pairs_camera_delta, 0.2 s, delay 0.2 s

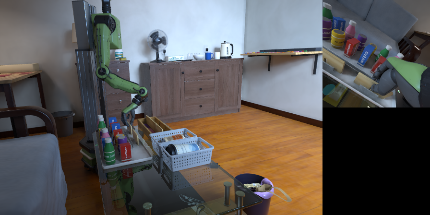R -206 106 1374, 2 98 19, -94 9 -33, 4, tips 15 36 124, 24 54 126, 6 55 125, -10 40 66. Base. Camera 903, -4 -97 -24

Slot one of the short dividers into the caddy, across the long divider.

position x=+0 y=-8 z=-1 grip=-4 thumb thumb_x=+2 thumb_y=+15 thumb_z=-4 index index_x=-2 index_y=-4 index_z=-3 middle middle_x=-1 middle_y=-7 middle_z=-2 ring ring_x=+0 ring_y=+0 ring_z=-5 | base forward=+0 left=+0 turn_left=+0.0
